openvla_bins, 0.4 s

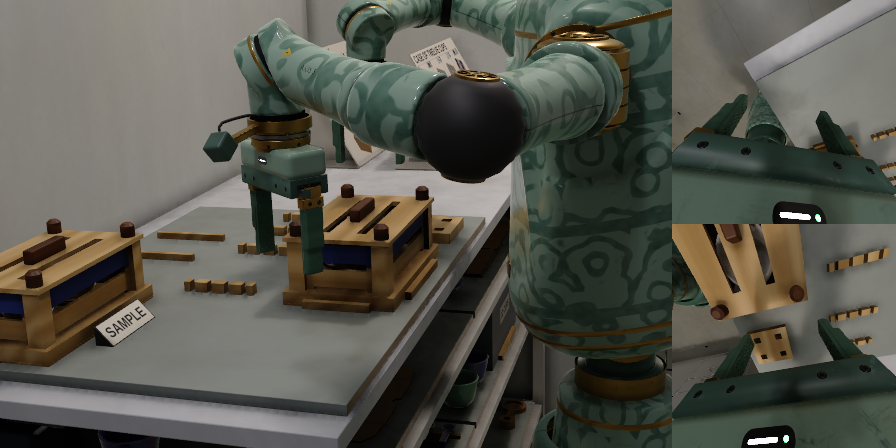R 55 -111 1668, 5 97 25, -95 -4 32, 90. L -53 30 1135, 5 96 26, -53 -20 82, 96. Base. Camera 500, -5 -96 -26

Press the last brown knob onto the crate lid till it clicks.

127 107 197 127 128 126 210 128 128 128 128 128 128 224 128 128 128
